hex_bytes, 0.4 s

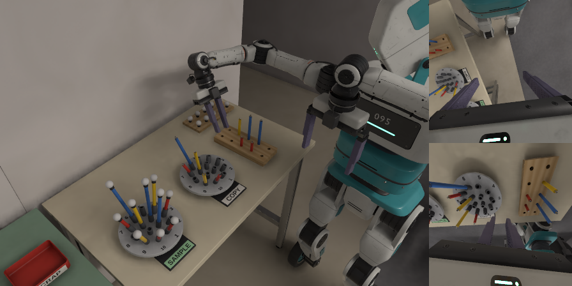R 24 794 1018, 32 90 -31, 79 -7 61, 30. L 305 632 682, 0 100 0, 66 0 -75, 128. Base. Camera 988, 0 65 76, 100 0 0

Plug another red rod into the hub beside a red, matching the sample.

846C9C82479A86C5A1C42800800800800800800000800800800
